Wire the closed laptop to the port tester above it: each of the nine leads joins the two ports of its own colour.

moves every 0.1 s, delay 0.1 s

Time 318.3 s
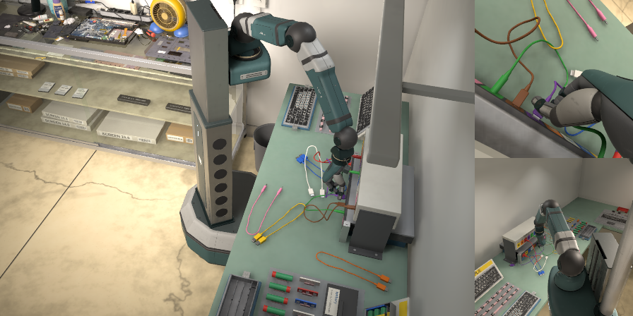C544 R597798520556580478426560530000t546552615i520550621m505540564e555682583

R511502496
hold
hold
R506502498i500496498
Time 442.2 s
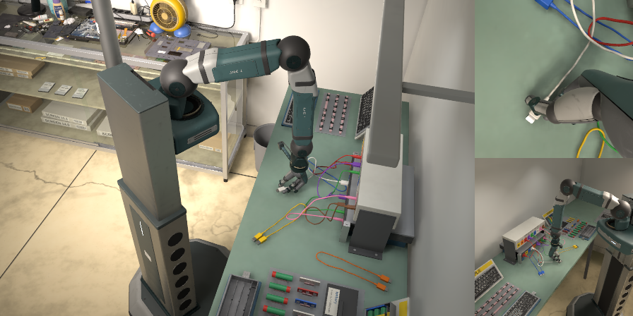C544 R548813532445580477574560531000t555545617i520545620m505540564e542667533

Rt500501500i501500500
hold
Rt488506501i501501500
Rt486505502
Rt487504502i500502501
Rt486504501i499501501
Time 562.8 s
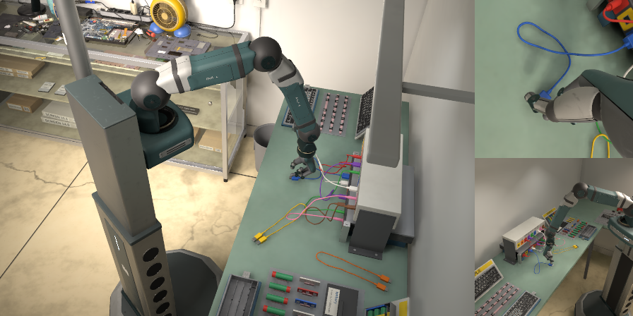C544 R557807546440580502580560497000t558548614i520545620m505540564e522671535

R507513498
R502511499
R500508500
R500506500
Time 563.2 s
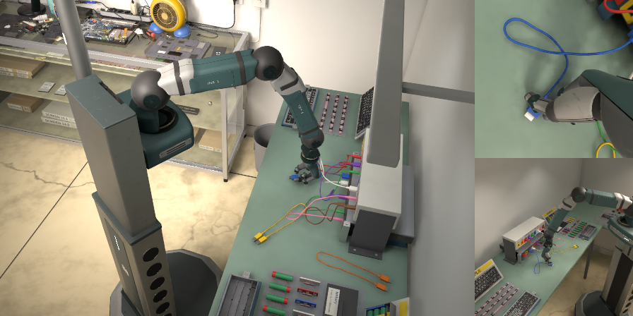C544 R559812546440580503580560496000t558548614i520545620m505540564e523676534

hold
hold
hold
Rt484507502
hold
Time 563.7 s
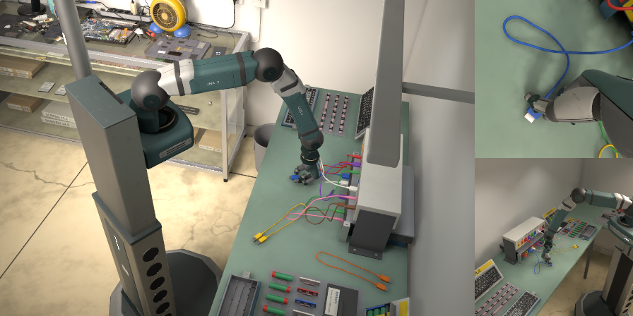C544 R559813546440580503580560496000t558548614i520545620m505540564e524677534

Rt484507501
Rt484507501i500499499
hold
Ri501497498
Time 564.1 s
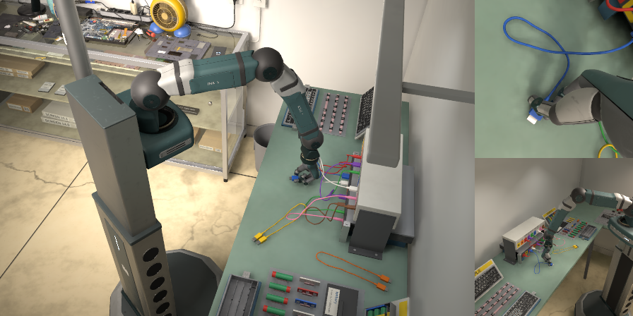C544 R559812546440580503580560496000t551549616i520546620m505540564e524676534

Rt486506502
Rt486505502i500497498
hold
hold
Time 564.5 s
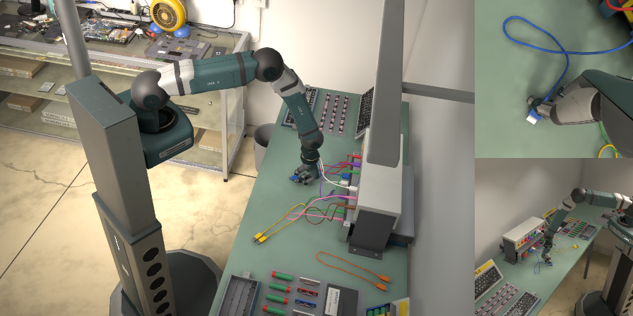C544 R559812546440580503580560496000t552547616i521546619m505540564e524676534

R500497500
R500492500
R499486499500496500500
R498479499500491500500
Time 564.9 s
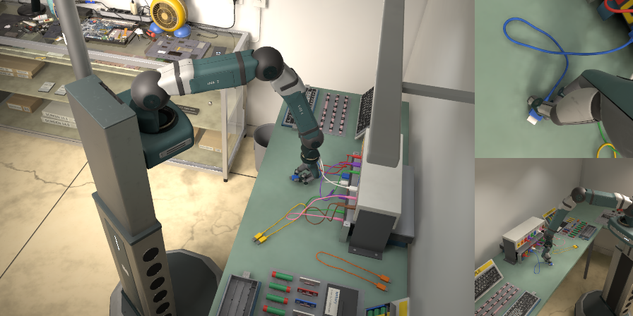C544 R559810546440580503580560496000t552548616i520545619m505540564e523674534

R496469498500482500500
R495462498500474500500
R496461497500469500500
R497464497500468501500
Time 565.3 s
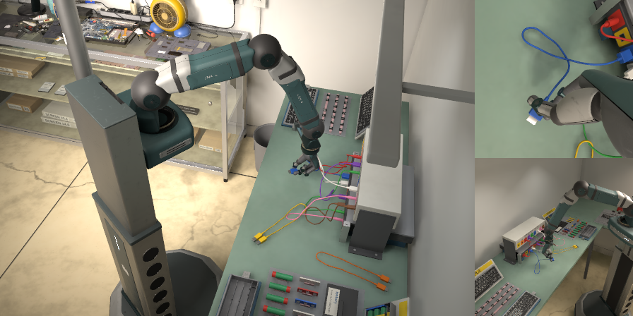C544 R557797544442580485578560520000t552548616i520545619m505540564e519661534

R499468497500468501500
R501472497500468501500
R501474497500468501500
R501474496500468500500
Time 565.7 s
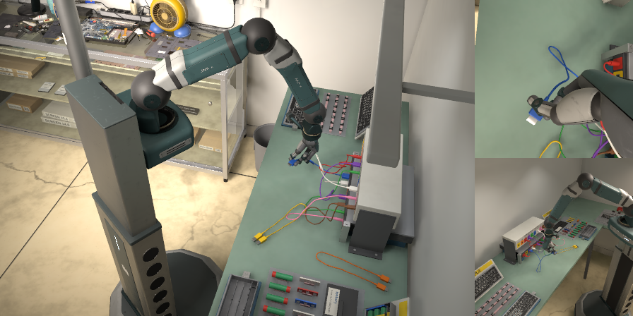C544 R557783542456580460559560554000t552548616i520545619m505540564e515651535

R501475496500468500500
R501477495500469501500
R501480495500469501500
R502483494500468500500
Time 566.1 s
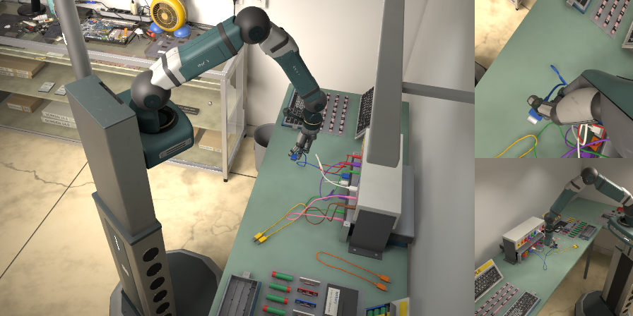C544 R559773540478580444529560575000t552548616i520545619m505540564e511644535

R502486493500468500500
R502489493500468500500
R503492492500468501500
R504492492500468500500
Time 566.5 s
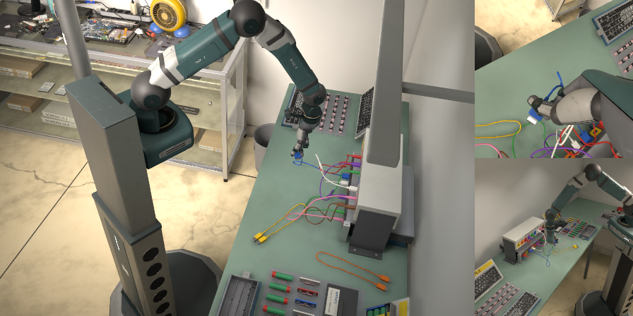C544 R561768537507580440491560579000t552548616i520545619m505540564e508640534

R503493491500468500500
R504493490500468500500
R508494488500468500500
R513496487500469500500
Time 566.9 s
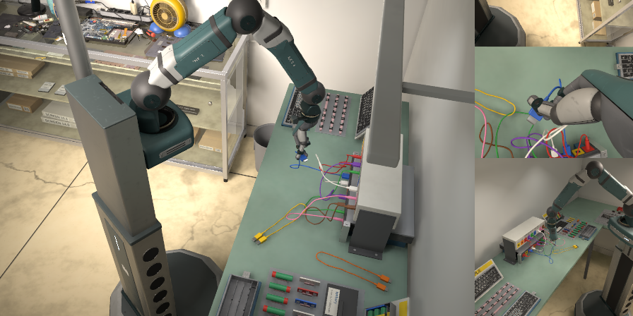C544 R564764533534580450456560567000t552548616i520545619m505540564e507637531

R523501485500471501500
R533505482500475501500
R539508482500479500500
R540509482500482499500
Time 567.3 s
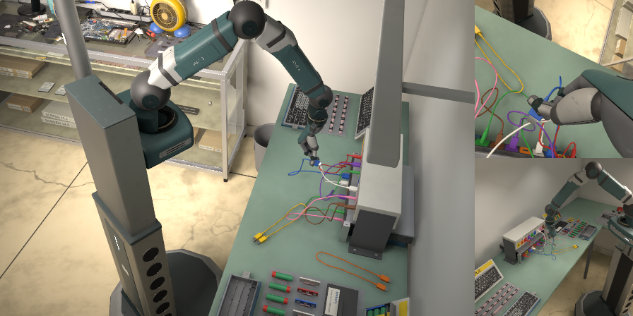C544 R578766526551580469431560541000t552548616i520545619m505540564e512643527

R537510484500485499500
R534511486500488500500
R528512489500492500500
R520512492500496499500
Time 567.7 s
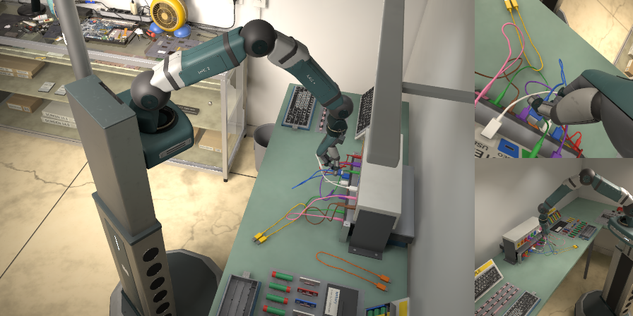C544 R591770521555580478425560529000t552548616i520545619m505540564e518655524

R514510495
R510508497
R506505499
hold
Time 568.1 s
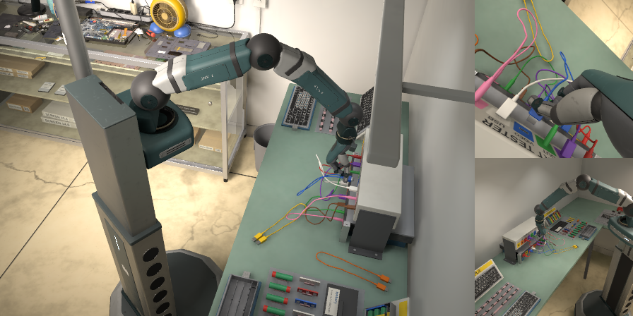C544 R597774519557580479425560527000t552548616i520545619m505540564e521661523

hold
hold
hold
R503500499
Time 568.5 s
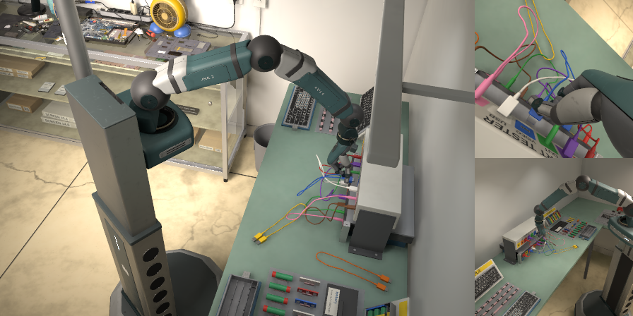C544 R597774519557580479425560527000t552548616i520545619m505540564e521661523

R506499498500501500500
R507499497
R506500498
R505500499
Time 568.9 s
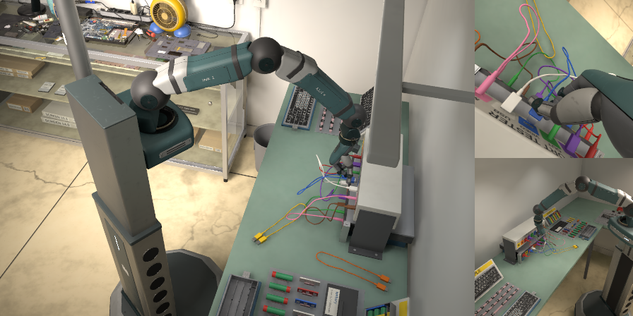C544 R600774518556580479425560528000t552548616i520545619m505540564e522663522

R504500499
R504499499
R504500499500499499500
R504500499500499495500
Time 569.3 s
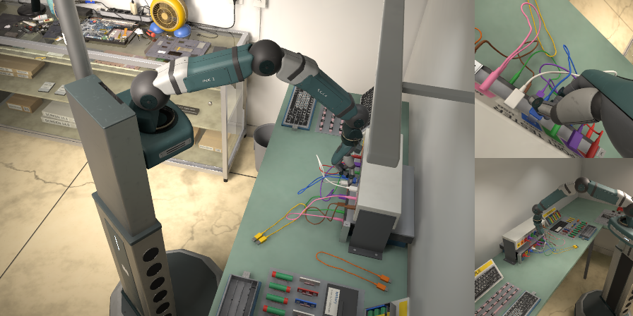C544 R601774518556580479425560528000t552549616i520546619m505540564e522664522

R503499499500498491500
R503499499500497488500
R503499498500497488500
R505499498500497488500
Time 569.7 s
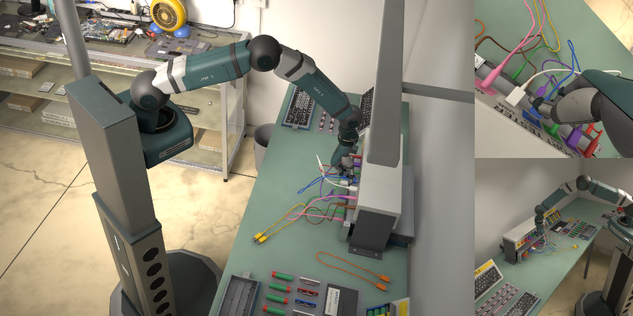C544 R601774518568571481434571526000t552550615i521548620m505540564e520658522

R506499499499496490500
R507499499499495493500
R508499498499494497500
R510499498498494499500
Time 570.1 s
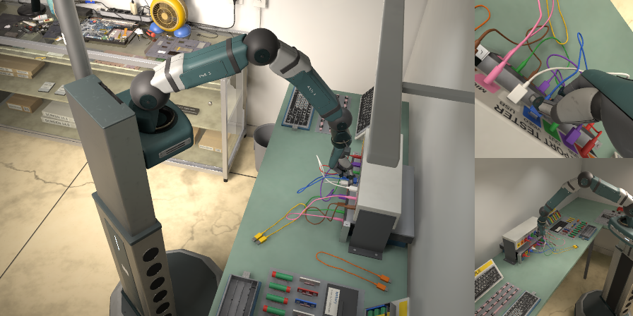C544 R602773518575564483440576523000t552552615i521549621m505540564e519655522

R511499499499494499500
hold
hold
R511500498499497499500
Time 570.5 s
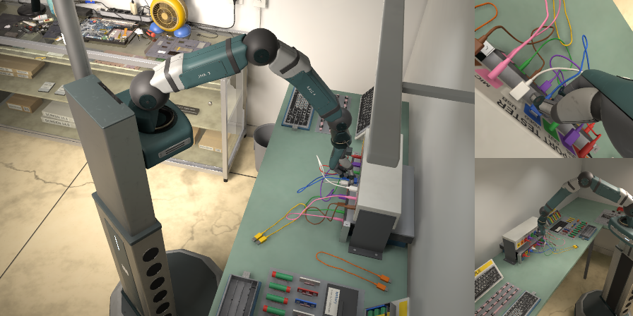C544 R602773518575564486438576519000t552553614i520550621m505540564e519655522

R512500498
R513499498499496498500
R513499498499496498500
R514500498499496498500
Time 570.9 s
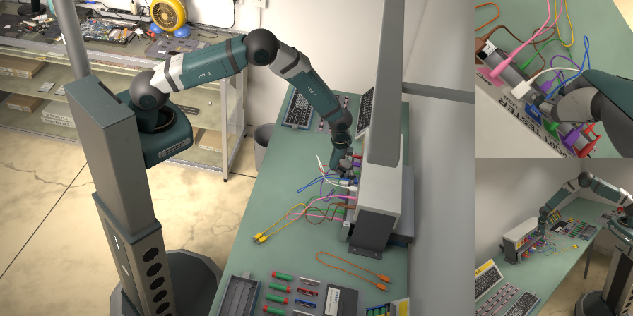C544 R602773518576564488438576517000t552554613i520551621m505540564e519655521

R515500498499496498500
R515500498
R513500499
hold
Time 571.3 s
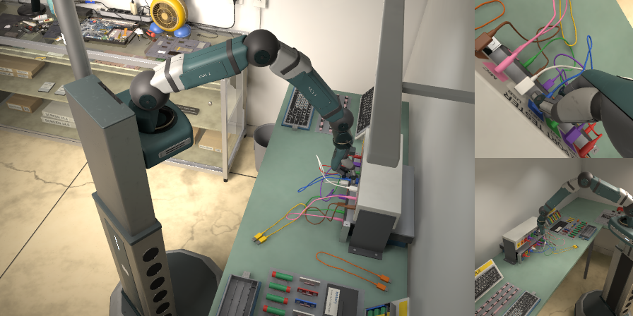C544 R604773518576564489438577515000t552556612i520550621m505540564e519656521

hold
hold
R507501500t490498504
R503501500t492498504
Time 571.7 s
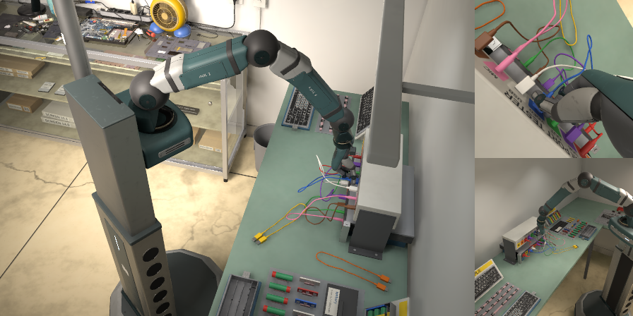C544 R604773518576564489438577515000t553556612i520550621m505540564e519656521

R499502501t493498503
R496501501t492498504i500497499
R497501501t491497504
Rt490497504
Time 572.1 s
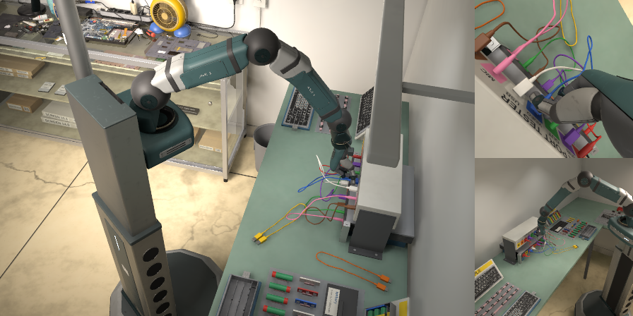C544 R603773518577563490439578514000t553552613i520547620m505540564e518654521

R499500501
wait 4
R499499502
hold
hold
R500499502
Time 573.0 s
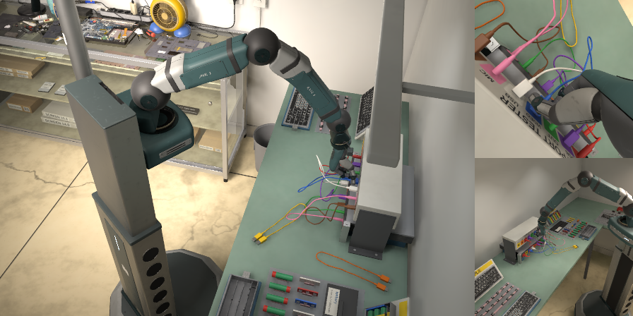C544 R602773518577563490439578514000t553551613i520546619m505540564e518654521

hold
Rt503494502
Rt501494503
Rt501494503
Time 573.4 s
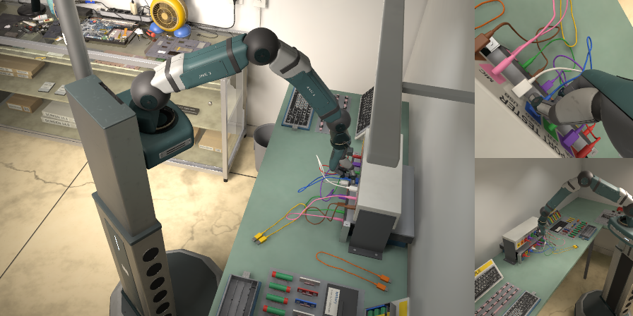C544 R602773518577563490438578514000t555549614i520546619m505540564e518654522

Rt501495502
Rt502495501
Rt503497500
Rt503500499
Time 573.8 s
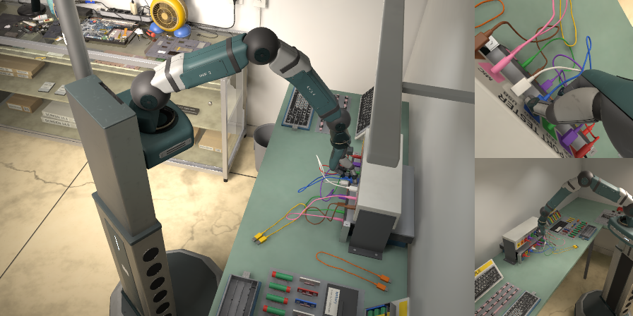C544 R602773519577563490439578514000t558542616i520546620m505540564e518654522

Rt503502498
Rt504502498
Rt504502498
Rt504501498
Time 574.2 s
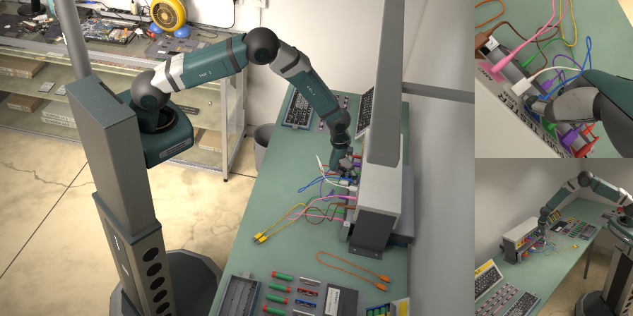C544 R602773519577563490439578514000t562544614i520546620m505540564e518654522

Rt504501498
Rt504501498
hold
Rt501500499
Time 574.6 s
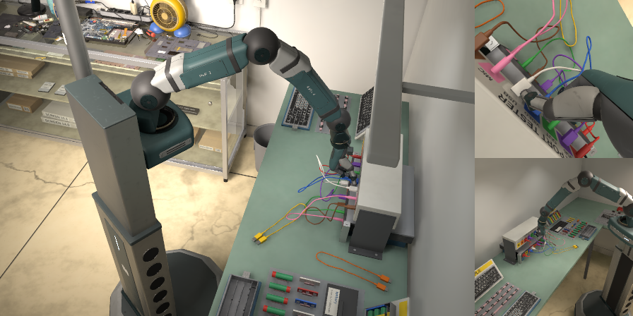C544 R602773518577563490439578514000t567545611i520546619m505540564e518654522

R500500498
hold
hold
hold
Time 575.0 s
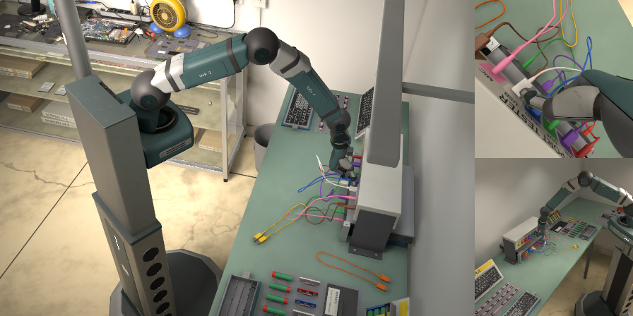C544 R602773518577563490439578514000t567545611i520546619m505540564e518654521

R499496500
R496490501
R490483503500499500500
R483480504500500501500t498501501
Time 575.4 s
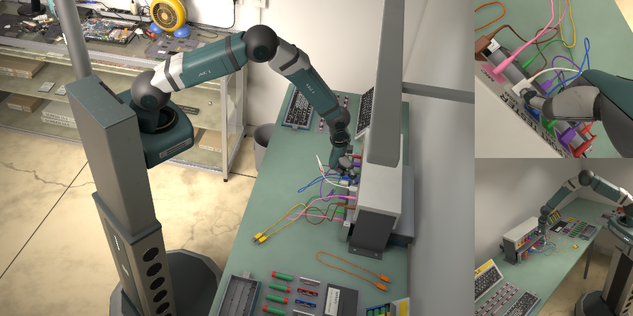C544 R600769519577563491439578514000t567545611i520546619m505540564e516650522

R474479501501505502500t493502503
R465482496503512503500t491503503
R459488489505522504500t492503502
R456494483506529505500t495502501
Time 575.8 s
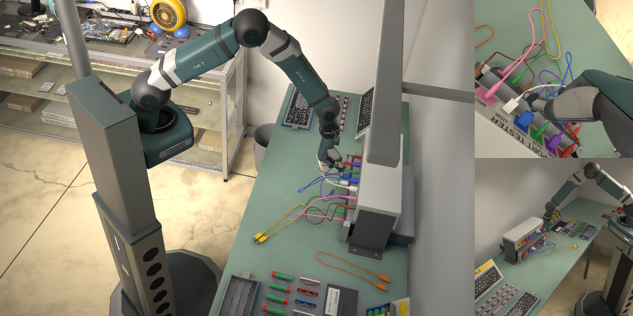C544 R586762516572566480440575527000t558548614i520546619m505540564e509639521

R456498479506532505500
R458501477505533505500t498501500
R461507476505533505500t499501500
R464512475504534505500
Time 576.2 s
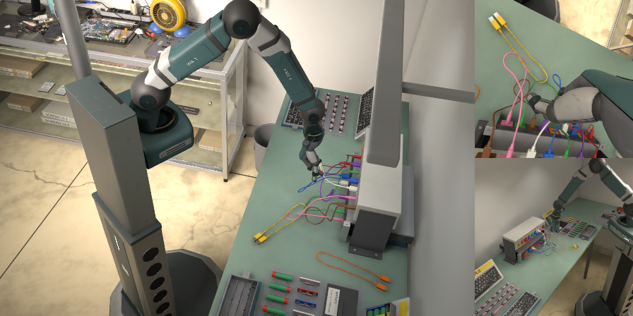C544 R567762506552573455456568559000t555549614i520546619m505540564e504633517

R468518474504533504500
R470521472503533504500
R471522472503534504500
R472522472503534503500
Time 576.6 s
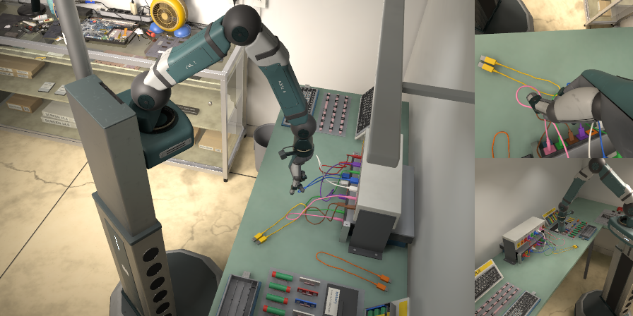C544 R553771494521578441487563577000t555549614i520546619m505540564e506635510

R473522472502533503500
R474523473502533503500
R477528474502533503500
R480533475502532502500
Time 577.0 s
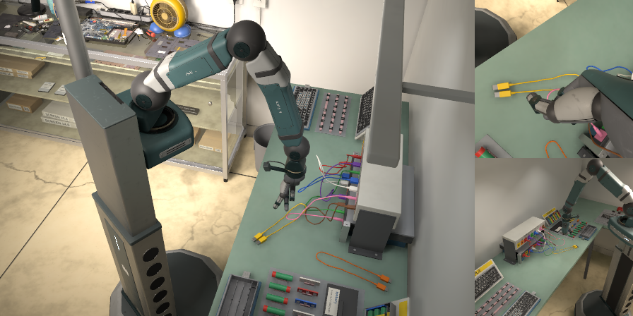C544 R541782482487580441522560577000t555549614i520546619m505540564e509642500

R483537476501531502500
R485539479501528502500
R489535483501523501500
R492527487500518501500
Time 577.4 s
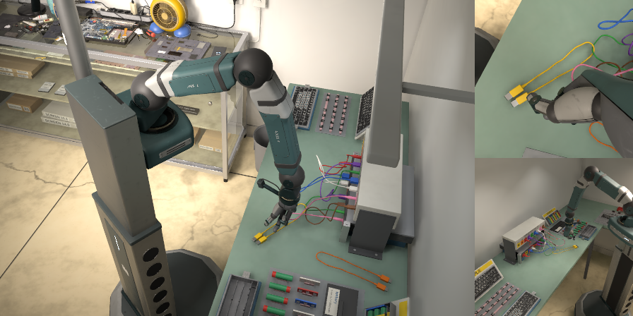C544 R534798473463580453550560562000t555549614i520546619m505540564e513656490

R496515493500510500500
hold
R500499500
hold
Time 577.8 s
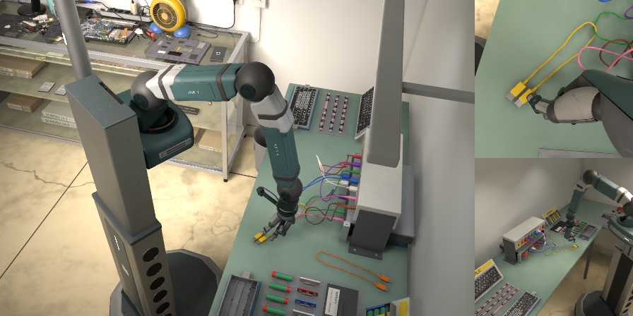C544 R532801471458580457555560558000t555549614i520546619m505540564e513659487

R500500500500500500500
R500500500
R499502504
R497505511
R495509519
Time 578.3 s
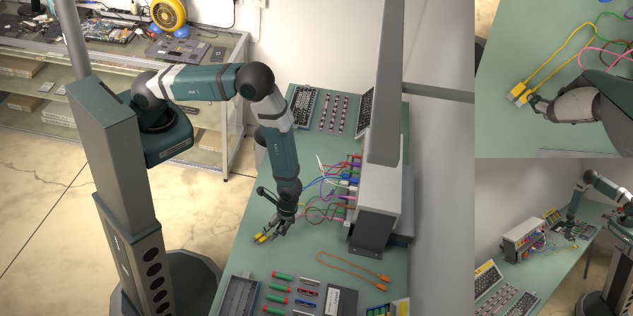C544 R532802473458580457555560558000t555549614i520546619m505540564e514660488

R494512525
R493515525500499500500
R495517518
R497516509
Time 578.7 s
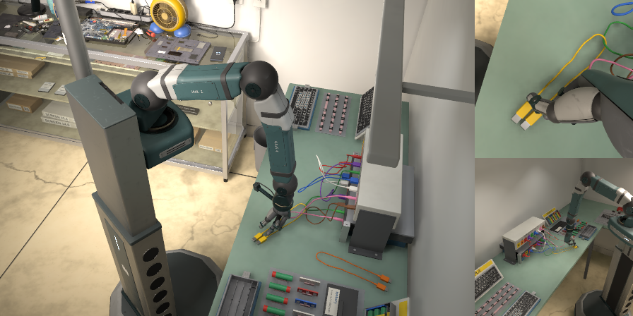C544 R529808482459580456555560558000t555549614i520546619m505540564e517664493

R498513502
R498508498500501500500
R495503495500502500500
R493501494500503500500
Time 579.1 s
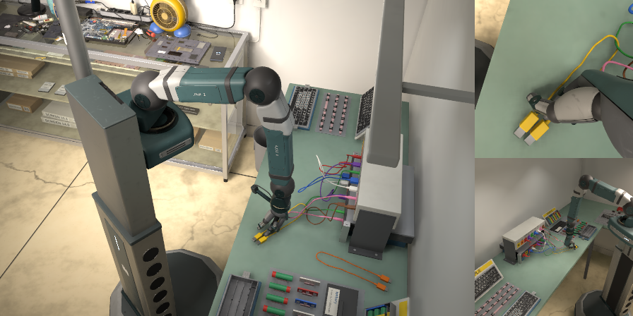C544 R528812483458580457555560558000t555549614i520546619m505540564e518667492

R493500493500503500500
R494500494500502500500
R495500495500502500500
R497500497
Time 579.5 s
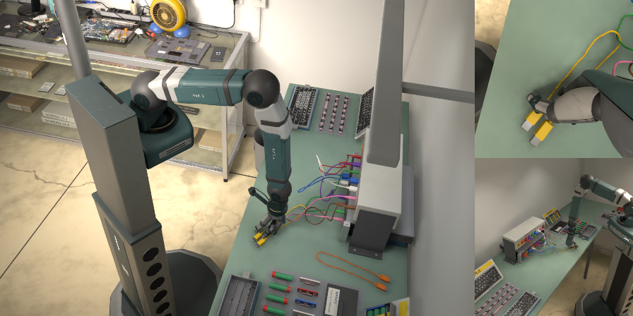C544 R526812480457580458557560556000t555549614i520546619m505540564e517667490

R499500498
hold
hold
hold
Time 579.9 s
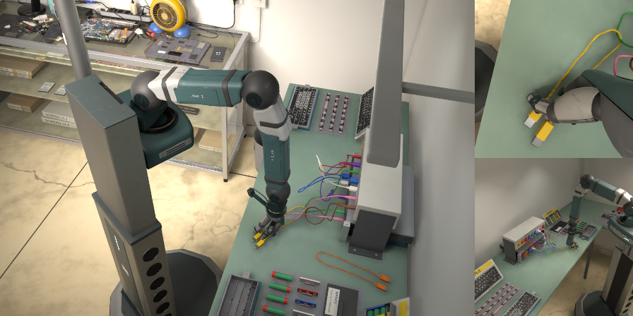C544 R525812480456580459558560555000t555549614i520546619m505540564e517667489

Rt485505502
hold
Rt485505501
R500501500t485504501
Rt485503502
